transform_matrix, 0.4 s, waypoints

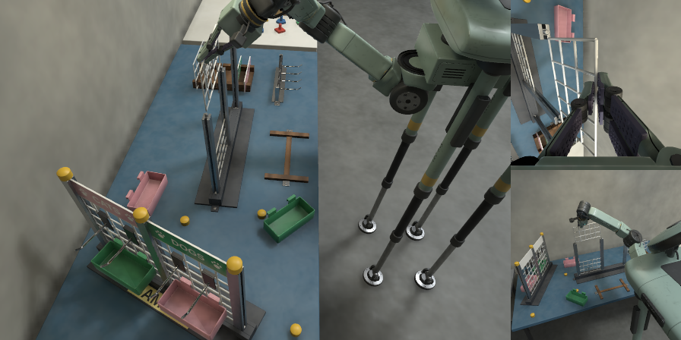R 802 230 484, 71 -5 -70, 70 5 71, 4. Base. Camera 598 973 931, 8 -66 -75, -99 -12 0
matrix: -0.005 0.705 0.709 0.802 0.998 0.052 -0.045 0.230 -0.069 0.707 -0.703 0.484; gripper: 0.004
base: 0.000 0.000 0.000

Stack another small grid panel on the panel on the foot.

matrix: -0.005 0.703 0.711 0.802 0.996 0.065 -0.057 0.234 -0.086 0.708 -0.701 0.472; gripper: 0.000
